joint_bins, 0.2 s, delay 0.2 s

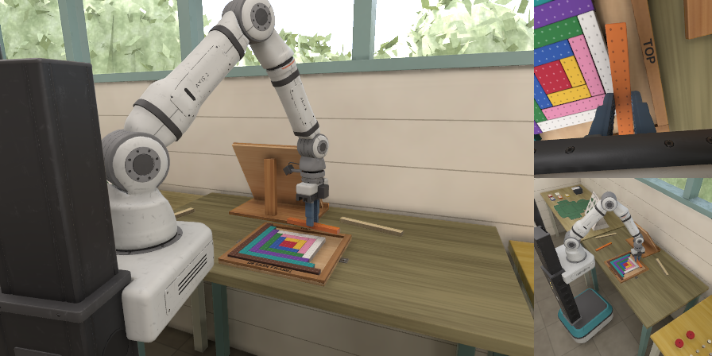R joints 38 40 111 0 28 -105, 453 -309 66, 0 -1 -100, 92 -38 0, 19. Torso joints 565. Base. Camera -539 -412 440, 94 23 -24, 23 -97 -2

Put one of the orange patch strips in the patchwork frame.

126 129 128 131 127 118 1 128 128 128 128
